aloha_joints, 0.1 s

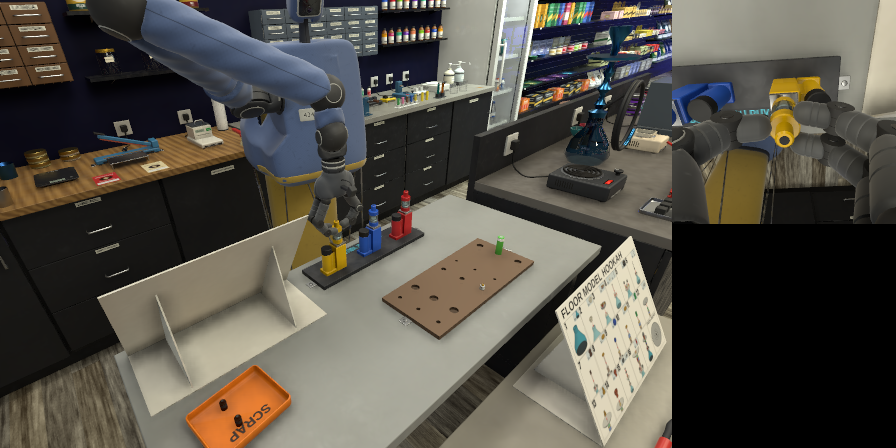R joints 124 35 -127 132 -61 11 -95, 572 -165 137, -1 0 -100, 9 -100 0, 17, tips 0 -22 159, 15 17 160, -15 17 160. Torso joints 687. Base. Camera 1379 -538 640, -80 37 -48, 44 89 -5
[2.170, 0.611, -2.210, 2.296, -1.063, 0.197, -1.660, 0.11, 0.000, -0.022, 0.159, 0.015, 0.017, 0.160, -0.015, 0.017, 0.160, 0.687, 0.000, 0.000, 0.000]

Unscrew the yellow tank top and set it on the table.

[2.183, 0.610, -2.229, 2.301, -1.043, 0.192, -2.073, 0.01, 0.000, -0.014, 0.155, 0.015, 0.011, 0.157, -0.015, 0.012, 0.158, 0.688, 0.000, 0.000, 0.000]
